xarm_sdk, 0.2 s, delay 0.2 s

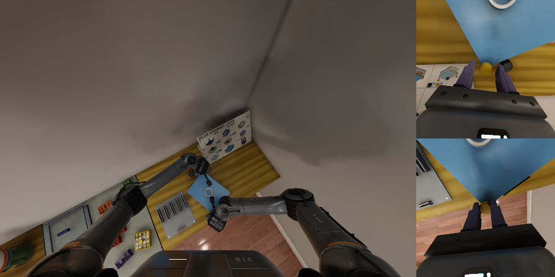R 99 -40 919, 0 0 -100, 39 -92 0, 24. L 342 34 920, 0 0 -100, -30 96 0, 47. Base. Head 0 69. Camera 216 0 1846, 36 0 -93, 0 -100 0
right.set_servo_cartesian([99.4, -39.8, 918.8, 180.0, 0.0, 22.9])
right.set_gripper_position(221)
left.set_servo_cartesian([342.0, 33.8, 920.5, -179.9, -0.1, -162.8])
left.set_gripper_position(426)
base.move(0.0, 0.0, 0.0)
head.move(0.0, 68.7)

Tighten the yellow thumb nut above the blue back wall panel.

right.set_servo_cartesian([99.9, -40.0, 917.5, 179.9, 0.0, 23.0])
right.set_gripper_position(0)
left.set_servo_cartesian([342.2, 34.1, 918.1, -179.9, -0.1, -162.6])
left.set_gripper_position(4)
